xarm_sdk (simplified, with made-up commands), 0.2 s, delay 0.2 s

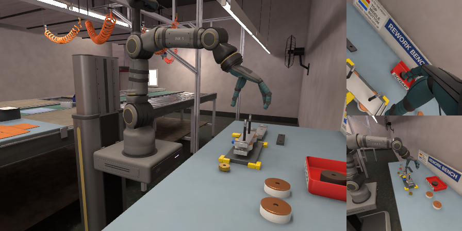R 491 -45 174, 1 -1 -100, 100 1 1, 78, tips 13 -6 104, 18 84 105, 3 84 106. Base. Camera 582 -698 258, -45 87 -19, 89 46 0
arm.set_servo_cartesian([490.9, -44.6, 174.1, 179.4, 0.5, 90.5])
arm.set_gripper_position(820)
arm.move_thumb(12.7, -5.9, 104.5)
arm.move_index(17.6, 84.4, 105.3)
arm.move_middle(2.8, 84.4, 105.7)
base.move(0.0, 0.0, 0.0)

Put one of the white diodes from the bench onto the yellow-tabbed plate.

arm.set_servo_cartesian([534.1, -155.2, 146.3, 179.5, 0.4, 90.1])
arm.move_thumb(12.8, -6.3, 104.4)
arm.move_index(17.5, 85.0, 105.4)
arm.move_middle(2.9, 84.5, 105.7)
base.move(-0.1, 0.0, 0.0)
